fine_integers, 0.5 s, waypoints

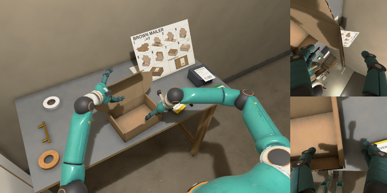R 610 -138 45, 39 6 -92, 3 -100 -6, 120, tips 0 -69 146, 12 68 147, -12 68 147. L 716 40 250, 55 -75 -36, 56 1 83, 121, tips 0 69 146, 12 -69 147, -12 -69 147. Base. Camera 45 276 930, 58 -34 -74, -50 -87 1
60991,-13780,4527,-30166,-237,-6173,12026,0,-6923,14629,1151,6816,14703,-1152,6809,14714,71605,4017,24969,16518,10248,1078,12076,0,6919,14580,1151,-6863,14710,-1151,-6873,14701,0,0,0

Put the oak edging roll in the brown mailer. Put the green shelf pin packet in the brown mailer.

58410,-16486,13410,-30195,-217,-5925,10511,0,-6193,14508,1152,5863,14672,-1151,5857,14682,64119,12363,24184,17581,10129,1342,11200,0,6470,14497,1152,-6346,14627,-1151,-6333,14621,3,-1,1
